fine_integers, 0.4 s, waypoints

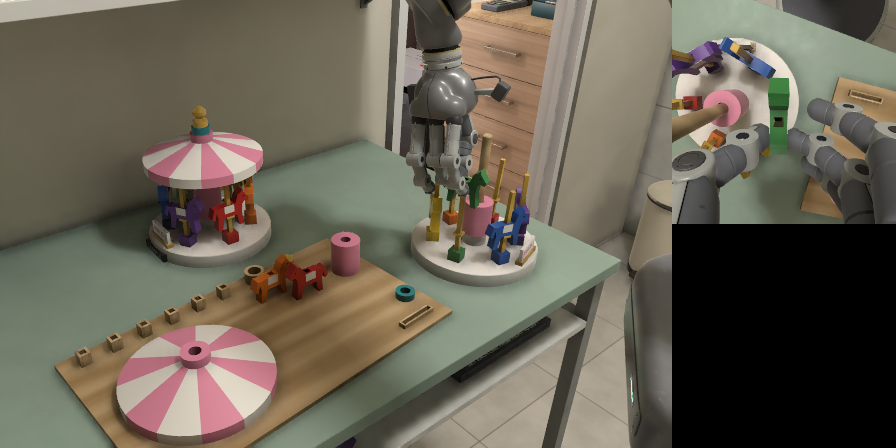R 411 -388 182, -20 8 -98, 28 96 2, 11, tips 0 -23 176, 30 30 178, 0 10 176, -30 30 178. Base. Camera 273 569 635, 29 -82 -50, -94 -34 1
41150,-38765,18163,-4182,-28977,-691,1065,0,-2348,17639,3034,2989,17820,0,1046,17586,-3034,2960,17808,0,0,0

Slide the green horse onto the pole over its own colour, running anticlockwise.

41130,-38809,13714,-4179,-28983,-681,0,0,-1232,17264,3034,2980,17826,0,-176,17058,-3034,2951,17814,-2,0,0
